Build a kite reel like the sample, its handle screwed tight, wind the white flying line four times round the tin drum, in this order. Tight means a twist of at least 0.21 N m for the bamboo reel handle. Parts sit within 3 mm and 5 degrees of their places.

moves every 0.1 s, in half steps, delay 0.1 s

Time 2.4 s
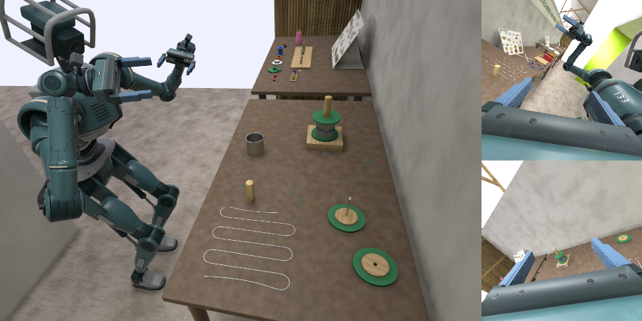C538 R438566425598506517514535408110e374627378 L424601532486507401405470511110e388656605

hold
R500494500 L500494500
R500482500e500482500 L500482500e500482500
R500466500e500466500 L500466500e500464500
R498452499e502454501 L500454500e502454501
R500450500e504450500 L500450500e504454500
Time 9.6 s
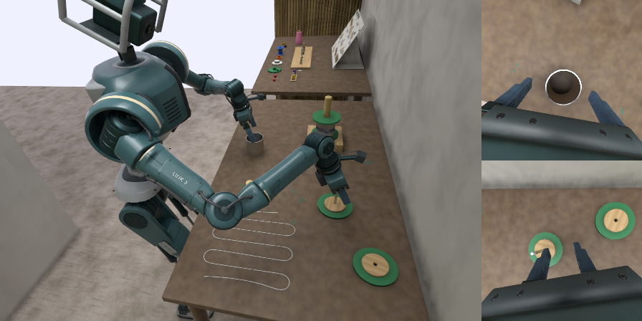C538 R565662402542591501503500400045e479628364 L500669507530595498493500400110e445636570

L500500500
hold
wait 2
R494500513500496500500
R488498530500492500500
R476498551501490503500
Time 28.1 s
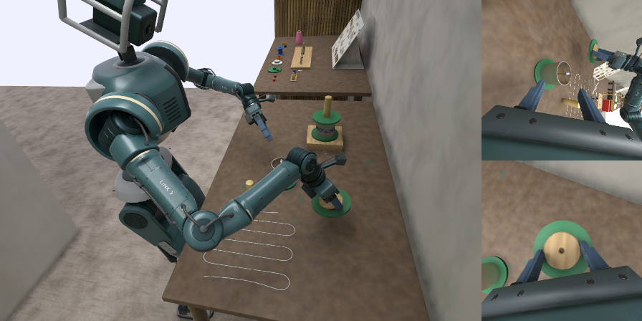C538 R555664404548586517542495410070e468629351 L514656477538556426480427434064e445631574

R453478584499464487500 L492484531464496508500
R454476582497466486500 L492484531464496508495
R455476580495466485500 L492484528463498509500
R454474582496466483500 L490484530463500509495
R452476581496466483500 L490482530463500509500
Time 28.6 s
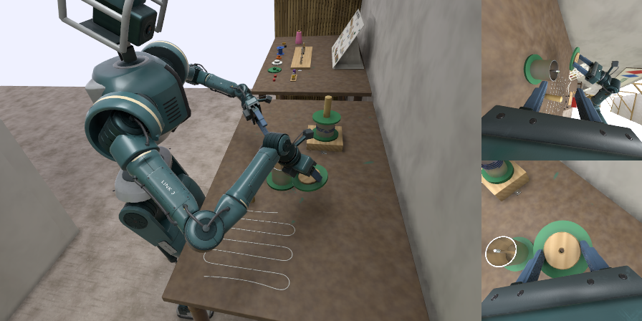C538 R542657426551580531568484429070e468631352 L512652486537532413489408462050e433626580

R452476581496468483500 L490480530463500509495e455542478
R454474582498468482500 L490480530463502509500
R454476582498468482500 L489484531465504510500
R453476579496470481500 L494488524473504509500
R452476581495470478500 L495492516480504509500
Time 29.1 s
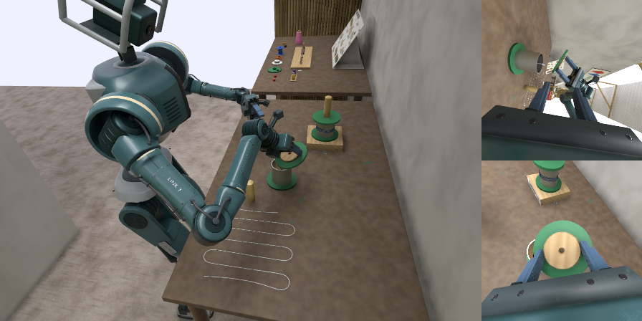C538 R529651449553573544582469453070e472633358 L509648495534505406498400494044e422635575

R453474579495470478500 L498496506484502525500
R456476576497472479500 L499498502481500547497
R464482560498478484500 L500500500474500574500
R476488541498484489500 L500500500467500595500
R490492520 L502500501464500603500
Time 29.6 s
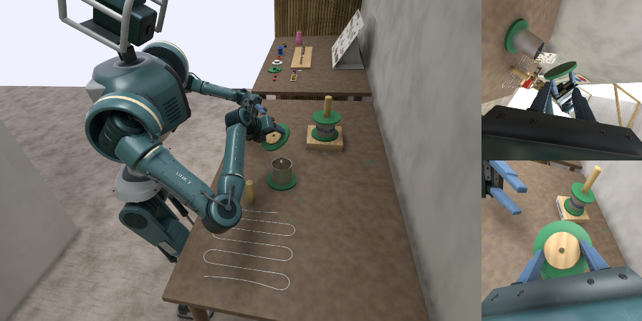C538 R518645468554565554584452474070e477635368 L509647496533500405542410514041e422634576

R497498505501498498500 L500500500464498603500
L500500500464498603500
L500500500461500604500
L502500501461500604500
L502500501463500605500
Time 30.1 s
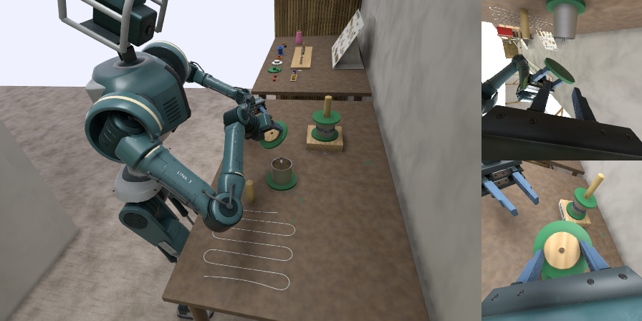C538 R517645470554564555584451476070e477635369 L509647496533500406594493533041e428623582

L500500500464500603500
L500500500465500599500
L500500500470500583500
L500500500477500561500
L500500500488500533500
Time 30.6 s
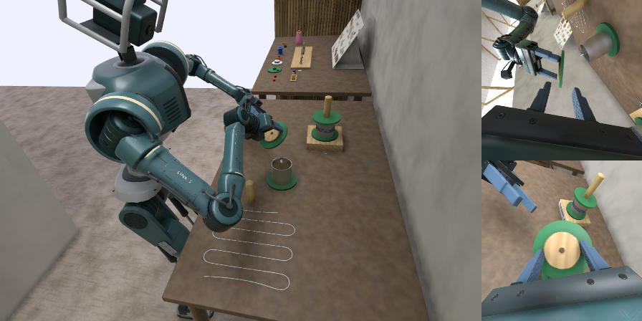C538 R517645469554564555584451476070e477635369 L509647496533500406561576522041e432616584

L500500500496500509500
hold
hold
hold
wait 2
L503500488
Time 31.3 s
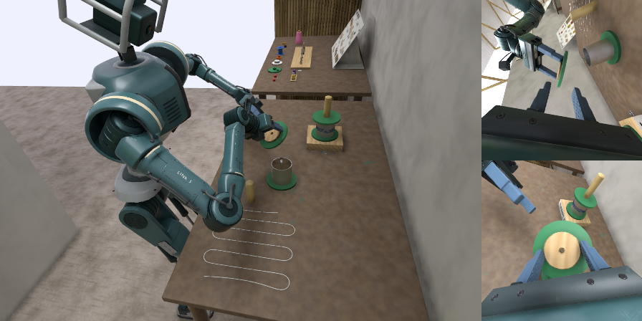C538 R517645469554564555584451476070e477635369 L509647496533500406554582519041e433616584

L506502473
L509504456
L513506444
L516504442
L518502447
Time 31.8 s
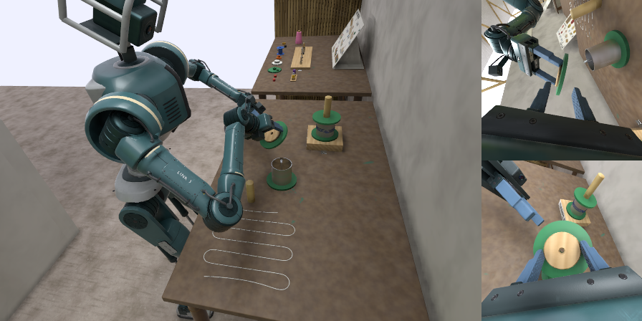C538 R517645469554564555584451476070e477635369 L511648485533500406554582519041e436622581

L513500461
L508500477
L503500488
hold
L500500500
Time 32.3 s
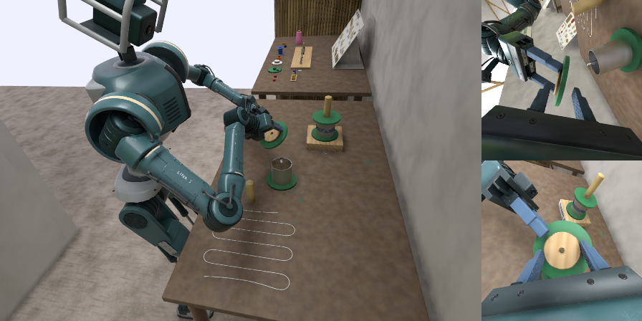C538 R517645469554564555584451476070e477635369 L514647478533500406554582519041e441627578

L499500502500500500460
hold
L500500500
hold
hold
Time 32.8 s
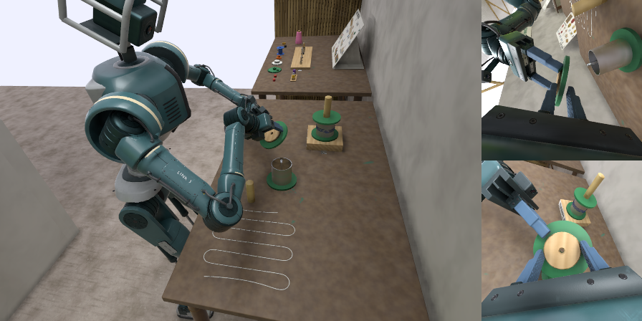C538 R517645469554564555584451476070e477635369 L514647478533500406554582519016e441627578

hold
hold
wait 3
R500498500500500500514
hold
hold
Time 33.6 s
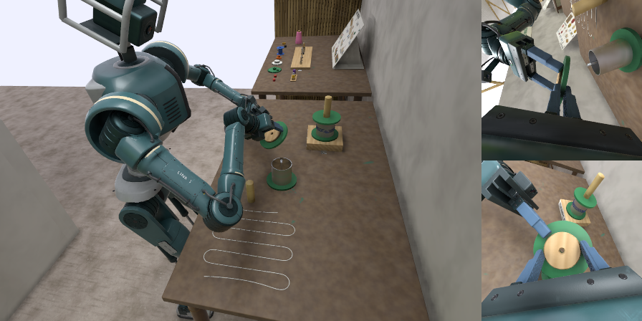C538 R517645469554564555584450476074e477635369 L514648478533500406554582519007e441627578

hold
R497496498
R492488495
R489482488498498503500
R489478476496496507500
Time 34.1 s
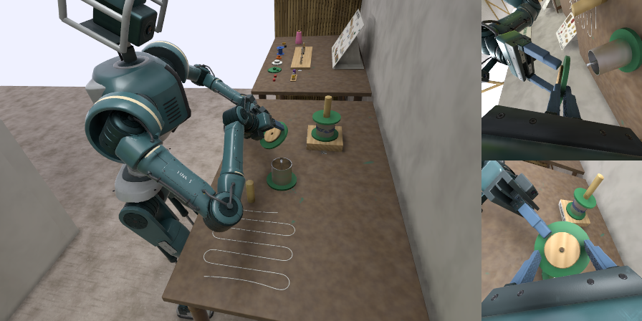C538 R516643469554564555584450476084e477635369 L514648478533500406554582519007e441627578

R498484463493494515500
R510496452489490524500
R518506443486486529500 L500500500505500489500
R520510439485486531500 L500500500512500467500
R520510439486486529500 L500500500520500439500
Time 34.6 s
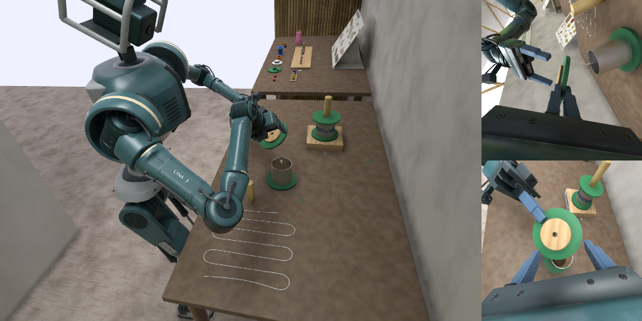C538 R517641458538576552592464487084e479627361 L514648478533500406557580520007e441627578

R521510438486486529500 L500500500531500415500
R520508439486486529500 L500500500535500401500e481530485
R522508440486486529500 L498500499537502395500
R518508447488488526500 L500500500537500398500
R513504461491492521500 L500500500539500396500
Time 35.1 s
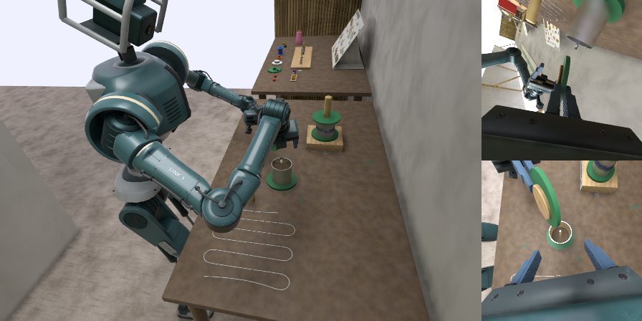C538 R523643441508589545599490503084e480619357 L514648478533500405594508532007e437633575

R507502478495494511500 L498500499537500395500
R503502492 L498500499536500397500e478538471
R499502497497500501500 L500500500536500397500
L500500500537500395500
L501500498533500409500
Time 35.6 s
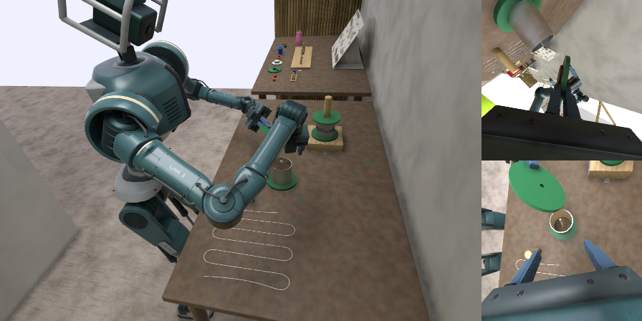C538 R524644435497591541600500508084e481617357 L514648478533500406554418519007e432642569

L501498498525500428500
L500500500516502453500
L498500499506500480500
L500498500500500496500
hold
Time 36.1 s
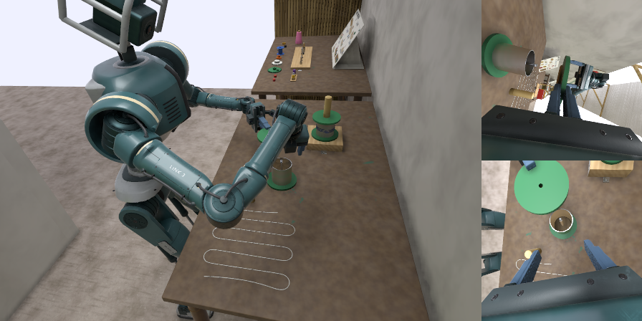C538 R524644435497591540600500508084e481617357 L514648478533500406500400500007e429647564

L500500500
hold
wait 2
L506506487
L512514474
L520524458
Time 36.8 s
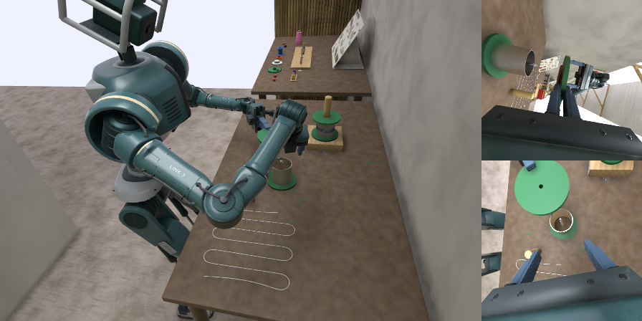C538 R524644436497591540600500508084e481617357 L514648477533500405500400500007e430647563

L524534449
L521540456
L514542471
L508536484
L503524495
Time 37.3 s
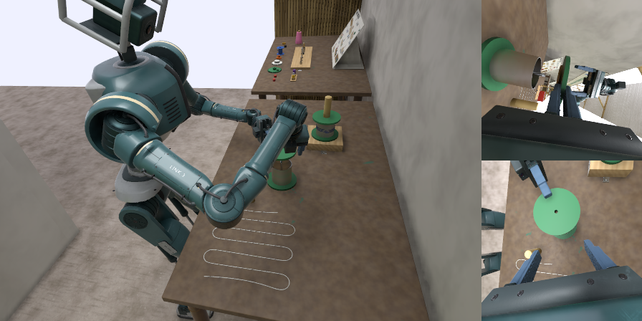C538 R524644435497592540600500507084e481617357 L519657466532500405500400500007e436654554

L500512500
L500504500
hold
hold
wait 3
L500504500
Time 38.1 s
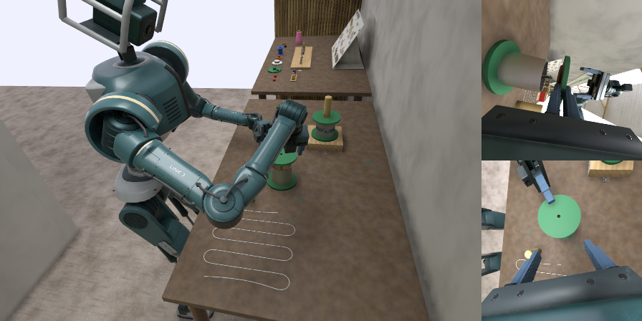C538 R524644435497591540600500507084e481617357 L520661465533500405500400500007e436655552

L502510501
L502516501
L502520501
L500522500
L500522500
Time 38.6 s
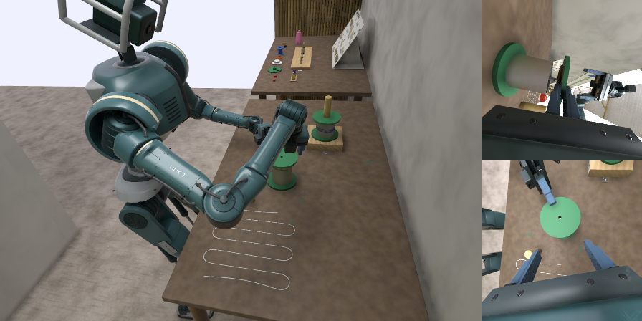C538 R524644435497591540600500507084e481617357 L520664465532500405500400500007e435656550

L500524500
L500522500
L500518500
L500510500
L500506500
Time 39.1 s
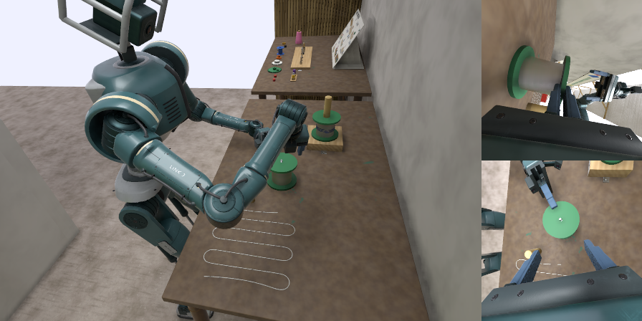C538 R524644435497591540600500507084e481617357 L520670465532500405500400500007e435657548

hold
hold
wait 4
R496504500499506502500
R488508500495512504495
R478516498490518508500
